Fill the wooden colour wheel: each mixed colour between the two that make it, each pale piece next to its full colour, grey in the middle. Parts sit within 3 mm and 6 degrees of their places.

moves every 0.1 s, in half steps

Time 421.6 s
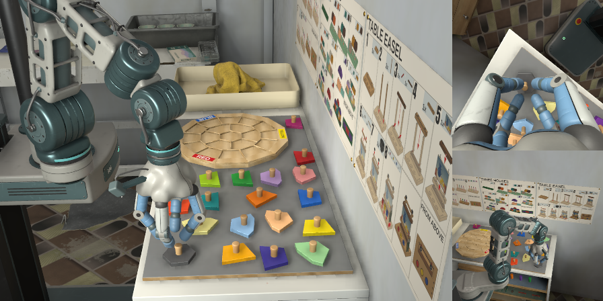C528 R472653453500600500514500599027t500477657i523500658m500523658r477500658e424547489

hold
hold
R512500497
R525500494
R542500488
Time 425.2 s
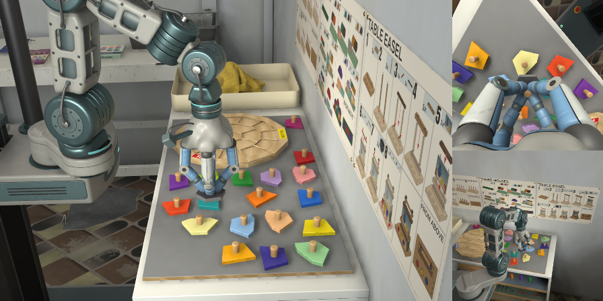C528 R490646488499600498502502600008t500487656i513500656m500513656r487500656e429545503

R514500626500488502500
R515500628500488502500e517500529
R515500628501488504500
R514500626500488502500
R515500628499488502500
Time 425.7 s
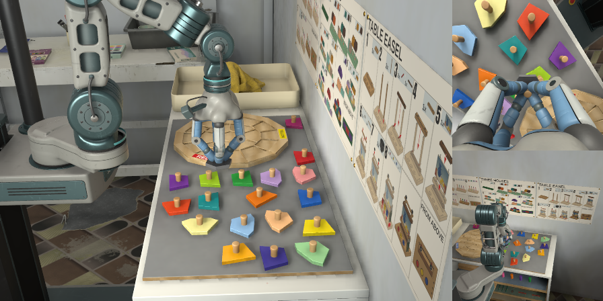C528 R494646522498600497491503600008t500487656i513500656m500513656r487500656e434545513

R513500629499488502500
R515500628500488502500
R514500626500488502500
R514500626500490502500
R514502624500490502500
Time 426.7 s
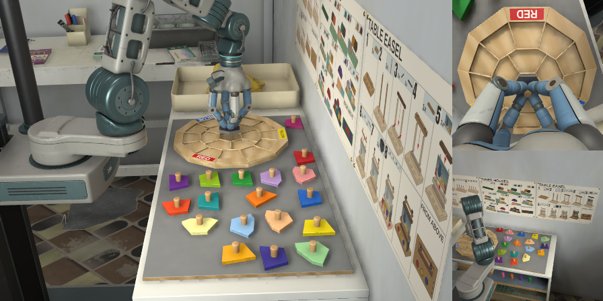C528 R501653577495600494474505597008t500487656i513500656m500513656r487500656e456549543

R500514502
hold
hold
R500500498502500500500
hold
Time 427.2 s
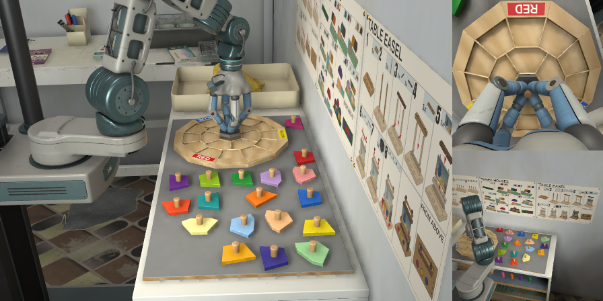C528 R501655577495600494474504597008t500487656i513500656m500513656r487500656e456549544

hold
R500506500498500500500
R500510502
R503510505t500510495
R504506507502498500500
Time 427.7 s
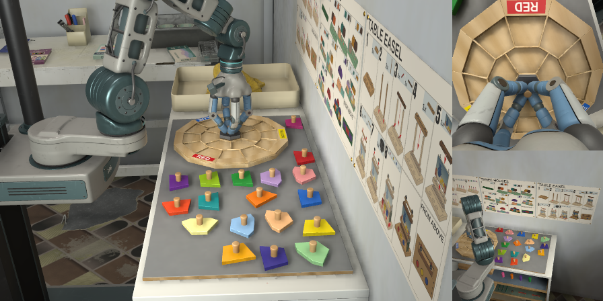C528 R501657577495600494474505597008t500487656i513500656m500513656r487500656e458550545

R501504504505498497500
R500506498509500494500
R497506497511500493500
R497504497509500496500
hold
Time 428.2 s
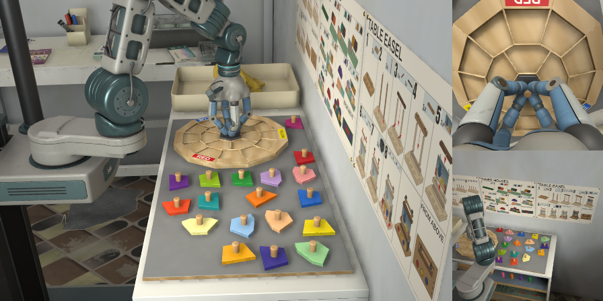C528 R501658577499600501474499596008t500486656i513500656m500513656r487500656e456549542

R500502498
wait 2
R500500500t500505498i490500495m500490495r510500495
Rt500499500i499500500m500499500r499500500
Rt500498500i502500500m500502500r498500500
R502500500t500496500i504500500m500504500r496500500
Rt500493500i507500500m500508500r493500500
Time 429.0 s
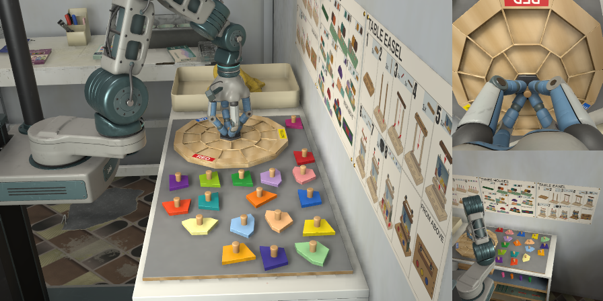C528 R501658577499600501474499596013t500484656i516500657m500516657r484500657e456549541

Rt500493500i508500500m500508500r492500500
Rt500495501r494500501
R500498500i503500501r497500501
R500490500m500501501
R500478498t500501499i497500499m500497499r503500499
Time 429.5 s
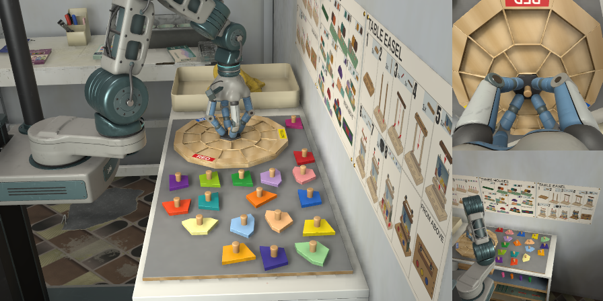C528 R501657577499600501474499597028t500477657i523500657m500523657r477500657e455549541

R502460485t500500501i501500500m500500501r499500500
R510452467500502500500i501500500r499500500
R522462431t500499501
R531480402500502500500
R537494384498504500500
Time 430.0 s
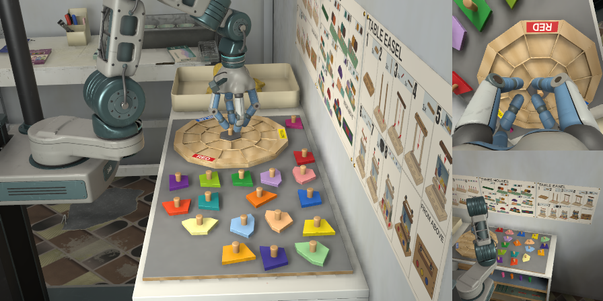C528 R505648564500600501475499597028t500476658i523500657m500524658r476500657e451547532

R538498379498504500500
R538500377500504500500
R538500377500504500500
R538500377498504500500
R538500379498504499500
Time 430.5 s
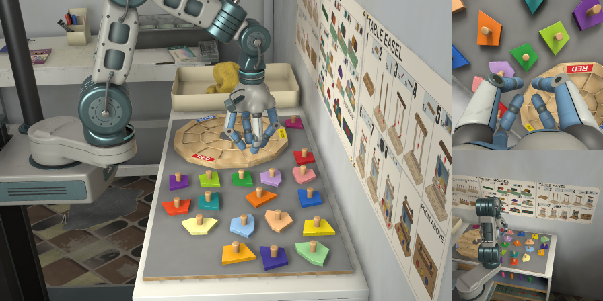C528 R515648532499600501478499598028t500476658i523500657m500524658r476500657e453548520

R538500377500506498500
R538500377
R538500377498504499500
R540500377498504499500
R538500377498506499500
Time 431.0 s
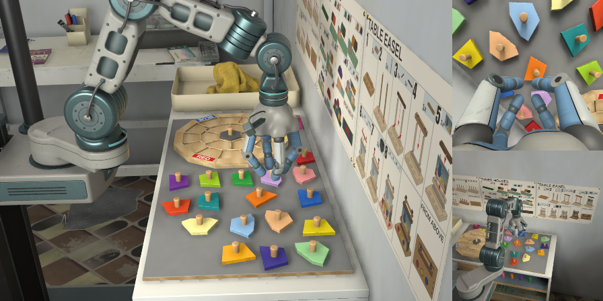C528 R524648503499600501482499598028t500476658i523500657m500524658r476500657e460552507

R538500377
R538500379500504498500
R538500379500504498500
R539502381500504498500
R536504388498504499500
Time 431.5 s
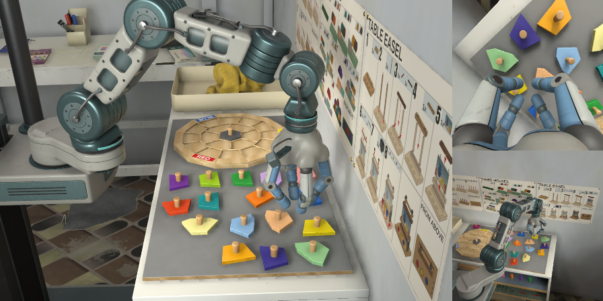C528 R535648467500600501486499599028t500476658i523500657m500524658r476500657e470563492

R530514406498504499500
R524524430
R515528461
R507524486
R501514498
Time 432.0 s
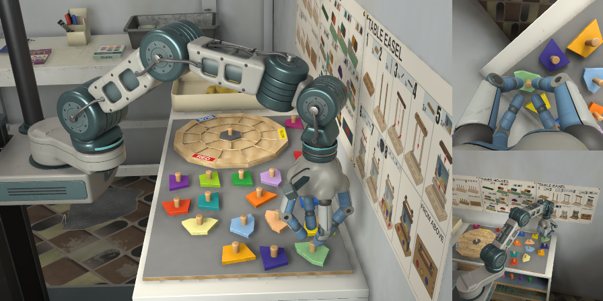C528 R539653451500600501487499599028t500476658i523500657m500524658r476500657e477574484

hold
hold
hold
R500514502
R499528504t500506499i496500500m500494499r504500500
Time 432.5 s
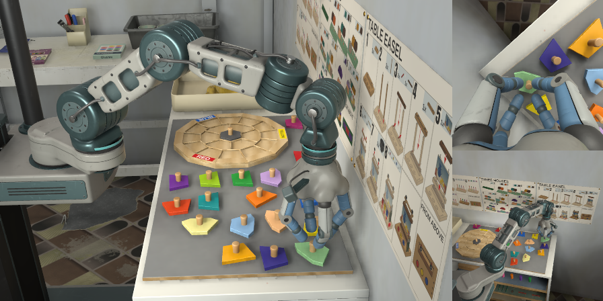C528 R539655451500600500487500599028t500476658i523500657m500524658r476500657e477574484

R499532504
R499524502t500505500i495500500m500494500r505500500
R498514500t500504500i495500500m500495500r505500500
Rt500504500i496500500m500496500r505500500
Rt500505500i495500500m500495500r505500500
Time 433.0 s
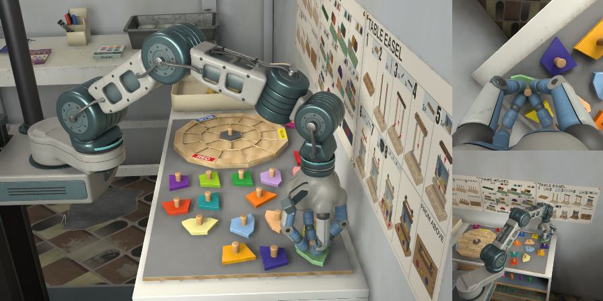C528 R539660452500600500488500599013t500484657i517500657m500516658r483500657e477575483

Rt500499500i495500500m500499500r505500500
Rt500499500i500500499r505500500
Rt500504498i496500498m500494497r504500498
R500498500t500510496i487500493m500486493r512500493
R500490500t500512495i483500492m500483491r514500491
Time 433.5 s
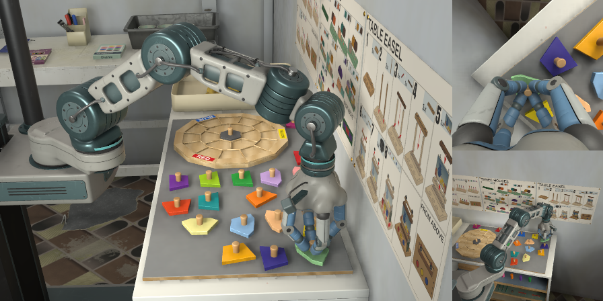C528 R539660452500600500487500599010t500485657i516500657m500514658r486500657e477575484

R500476502500502500500t500510495
R498456509500506500500i485500492
R493440522500514500500
R486444559502532500500r513500493
R480460595502550500500t500510495i484500491m500484491r514500492
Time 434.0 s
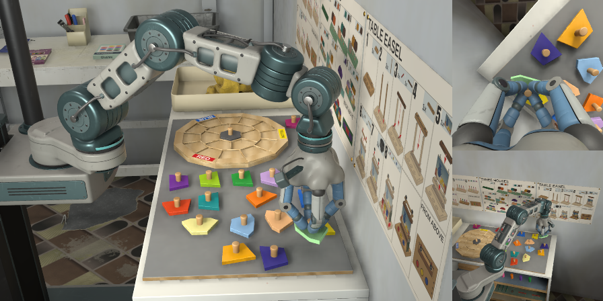C528 R538649457501600500500500600008t500486657i515500657m500514657r487500657e474568488

R475480617502562501500t500511494i482500490m500482490r516500491e463444559
R471494625502568501500t500513493i480500488m500480488r518500489
R469500625504572501500m500479488
R472500628504572501500
R472500628504570501500
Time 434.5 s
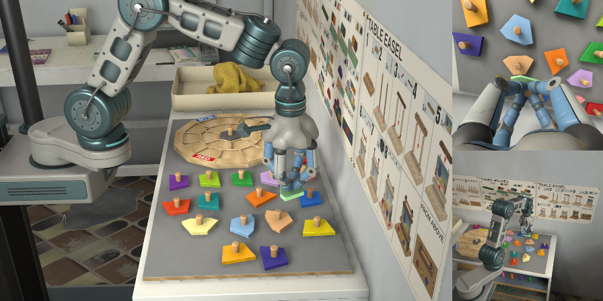C528 R531647490502600501558498582008t500487657i514500657m500513657r487500656e464555505

R471500626504570501500
R471498626504570501500
R471500626505570503500
R471500626505570503500
R471500625505570503500
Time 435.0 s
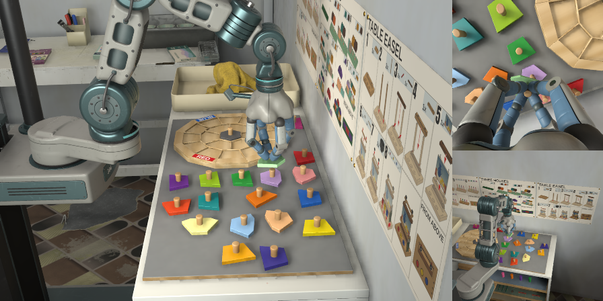C528 R524647523503600503595496531008t500487657i514500657m500513657r487500656e457549521

R471500625505570503500
R471500626505570503500
R471500626504572501500
R471498626504572501500
R471498625507570502500
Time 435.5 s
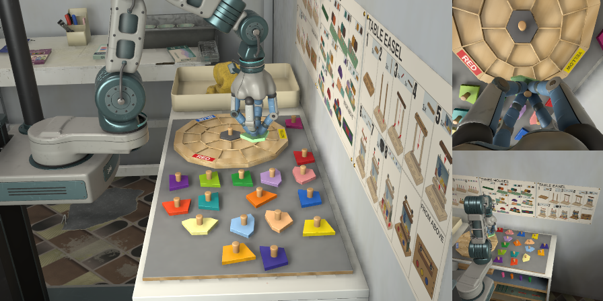C528 R516647556504600504595497468008t500487657i514500657m500513657r487500656e452547538

R473500624507570502500t500513493i480501488m499479488r517501490
R472504622507568502500
R473508616505564503500
R479522592505552503500
R487538563504536501500
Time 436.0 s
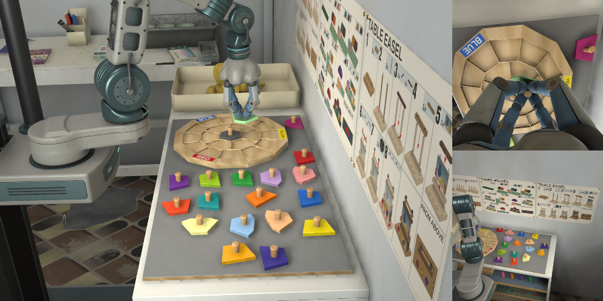C528 R510649587505600505561501421008t500487657i514500657m500513657r487500656e452547554

R491538531502520500500
R497528511
R500514502i479501488m499479488r517501491
Ri479501488m499479488r517501491
Ri479501488m499479488r517501491
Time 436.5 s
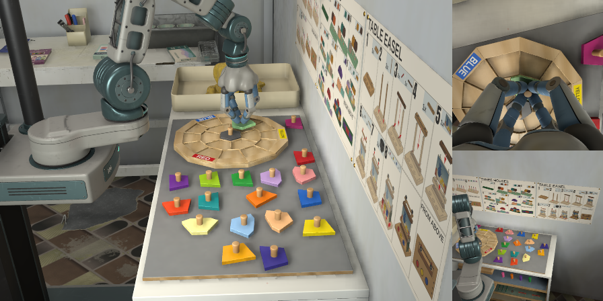C528 R509655591505600506554502416008t500487657i514500657m500513657r487500657e454548558

Ri480501488m499479487r517501490
R500500498i480501488m499479487r517501490
Ri480501488m499479487r517501490
R500504498i479501488m499479488r517501491
R497510497i479501488m498479488r517501491
R497512495i479501488m498479488r517501491
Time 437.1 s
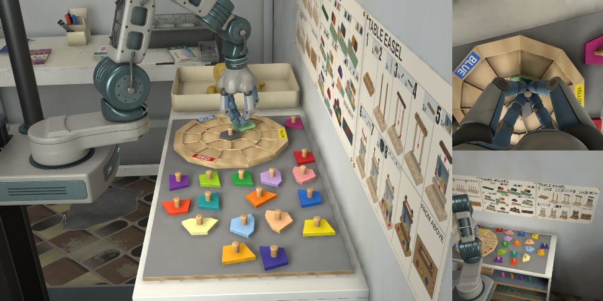C528 R508657591505600506554502416008t500487657i514500657m500513657r487500657e454548558

R496506493i479501488m498479487r517501491
R496504493497498503500i480501488m498479487r517501490
R500504498493498506500i480501488m498479487r517501490
R501506504489500507500i480501488m498479487r516501491
R501506504491500504500i479501488m498479487r516501491
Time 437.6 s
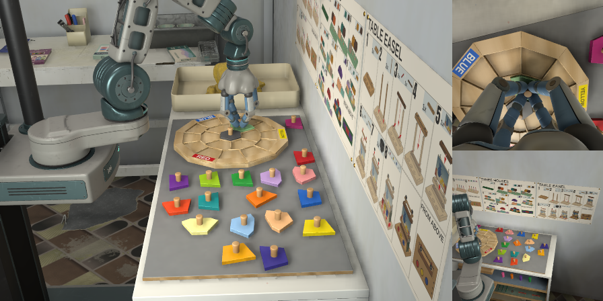C528 R508658590502600501555500416007t500487657i514500657m500513657r487500657e456549560

R500504502495500503500i479501488m498479487r516502491
Ri480501488m498479487r516502491
Ri480502488m498479487r516502491
Ri480502488m498479487r516502491
Ri480502488m498479487r516502491
Rt500507497i489501495m499489495r508501496
R500500500t500500501i500500501m500501500r500500501
Rt500498500i502500500m500502500r498500500
Rt500496499i504500499m500504499r496500499
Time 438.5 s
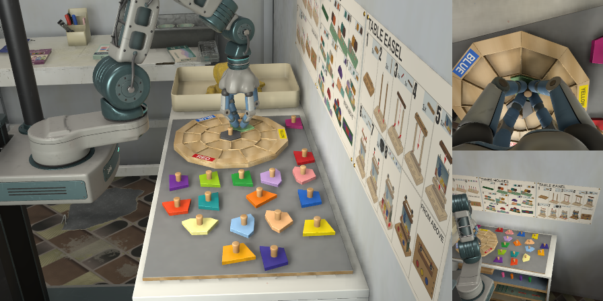C528 R508658590501600499555499416012t500485657i516500658m500516658r485500657e457550562

Rt500492499i508500499m500508499r491500499
Rt500491500i509500500m500508500r491500500
Rt500495501i505500501r494500501
hold
R500494500
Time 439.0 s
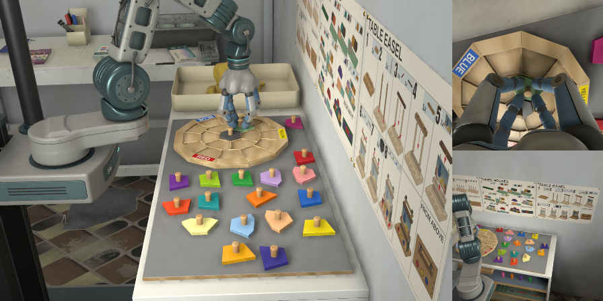C528 R508658590501600499555499416028t500477657i524500658m500524657r477500657e457550562

R500486500
R504472493
R510456483500498498500
R523454459500496498500
R538470429499494496500
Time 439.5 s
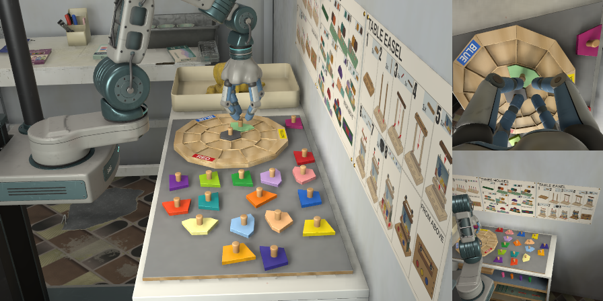C528 R511649584502600499557498418028t500477658i524500658m500524657r477500658e454548557

R553486405501492496500
R559496395501492494500
R560500393501492494500
R560500393499490494500
R560500391499490494500
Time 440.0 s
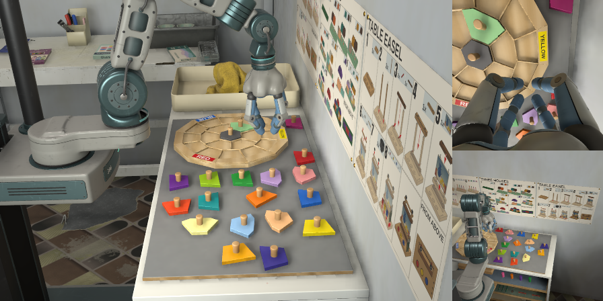C528 R527648556507600500563495423028t500477658i524500658m500524657r477500658e459549545

R560500391500492492500
R558500393500492492500
R557502397499492494500
R550508411499492494500
R540518428499494494500
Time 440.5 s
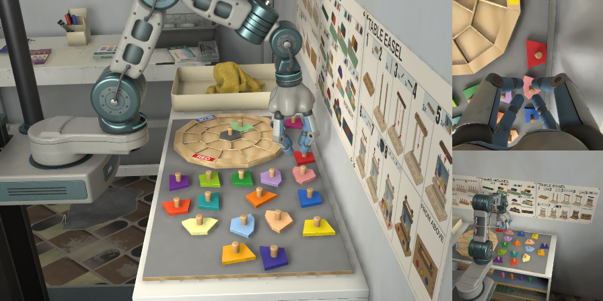C528 R541649530512599500568492427028t500477658i524500658m500524657r477500658e468552532

R527522452499496496500
R515522476
R504518493
R500508500500500498500
hold
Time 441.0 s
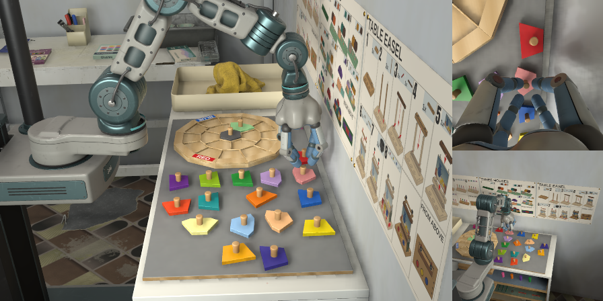C528 R544653525514599500569491428028t500477658i524500658m500524657r477500658e472554529

hold
hold
R500516500
R500532498t500505500i494500500m500495500r505500500
R500536498500498500500
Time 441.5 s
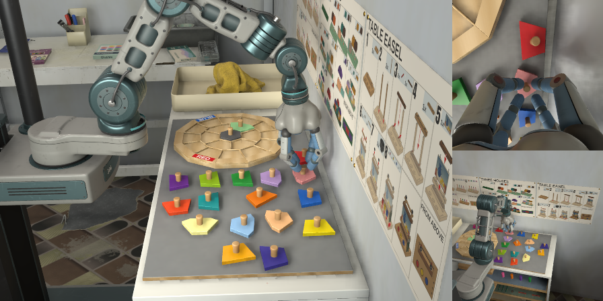C528 R544658525514599500569491428024t500479658i521500658m500522657r479500658e473555529

R500528500t500505500i494500500m500495500r505500500
R500516500t500505500i494500500m500495500r505500500
Rt500505500i494500500m500495500r505500500
Rt500505500i494500500m500495500r505500500
Rt500501500i499500499m500495500r505500500
Rt500503499i493500497m500495498r504500498
